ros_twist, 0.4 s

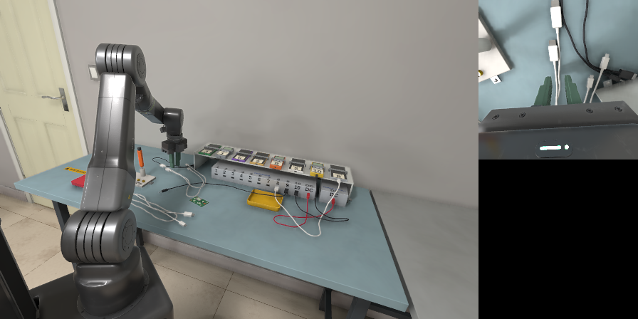R 411 430 46, -2 6 -100, 95 31 0, 22. Base. Camera 44 -508 505, 57 72 -40, 80 -60 5

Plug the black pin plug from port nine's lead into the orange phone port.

twist: {linear: {x: -0.003, y: -0.004, z: -0.073}, angular: {x: -0.13, y: -0.04, z: -0.02}}
gripper: {position: 0.022}
cmd_vel: {linear: {x: 0.000, y: 0.000}, angular: {z: 0.000}}
